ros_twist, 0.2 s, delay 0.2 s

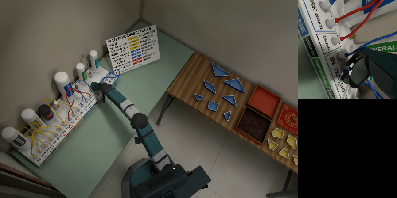R 806 46 60, 28 -38 -88, 80 59 0, 3, tips 18 34 106, 19 60 108, 7 44 66. Base. Camera -12 351 1580, 32 -33 -89, -56 -82 11

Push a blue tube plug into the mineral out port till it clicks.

twist: {linear: {x: -0.002, y: 0.004, z: 0.000}, angular: {x: 0.00, y: 0.00, z: 0.00}}
gripper: {position: 0.016}
thumb: {thumb_x: 0.000, thumb_y: 0.000, thumb_z: 0.000}
index: {index_x: 0.000, index_y: 0.000, index_z: 0.000}
middle: {middle_x: -0.004, middle_y: -0.001, middle_z: 0.020}
cmd_vel: {linear: {x: 0.000, y: 0.000}, angular: {z: 0.00}}
